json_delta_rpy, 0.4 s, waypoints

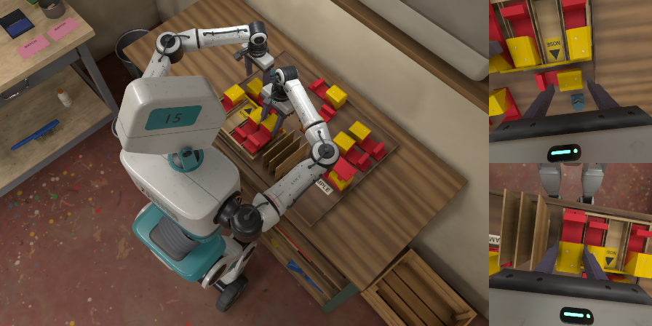R 442 -18 105, -26 4 -97, 13 99 0, 55. L 578 149 117, 0 0 -100, 14 99 0, 83. Base. Camera -222 -484 1458, 33 29 -90, 64 -77 -2

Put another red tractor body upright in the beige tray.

{"right": {"position": {"x": 1.2, "y": -0.1, "z": -15.9}, "rotation": {"roll": 0.1, "pitch": 0.2, "yaw": -2.3}, "grip": 0.36}, "left": {"position": {"x": 0.1, "y": 0.4, "z": -22.1}, "rotation": {"roll": 0.5, "pitch": -0.2, "yaw": 0.7}}}
